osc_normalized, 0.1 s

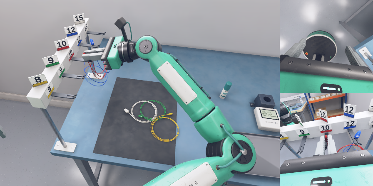R 540 -425 301, 58 77 -26, 80 -60 1, 8. L 500 -24 120, 0 0 -100, 0 -100 0, 110. Camera 0 -321 733, 56 -32 -76, -47 -88 2

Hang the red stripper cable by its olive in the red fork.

[0.000, 0.006, -0.012, 0.000, 0.000, 0.000, 1.00, 0.000, 0.000, 0.000, 0.000, 0.000, 0.000, -1.00]
